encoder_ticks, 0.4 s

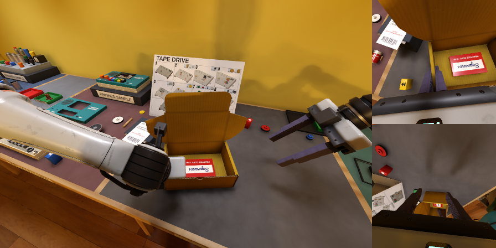R joints 94 98 -87 118 -64 72 -54, 376 -338 117, 24 49 -84, -94 33 -8, 80. L joints 109 12 -116 123 -117 70 -68, 419 9 32, 50 -7 -86, -13 -99 0, 9. Torso joints 275. Base. Camera 152 -14 454, 75 -13 -65, -17 -99 0
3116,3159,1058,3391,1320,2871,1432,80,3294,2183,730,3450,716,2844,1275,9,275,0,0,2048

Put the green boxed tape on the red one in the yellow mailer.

3148,3217,1009,3253,1244,2814,1589,80,3281,2183,725,3445,709,2843,1273,6,278,0,0,2048
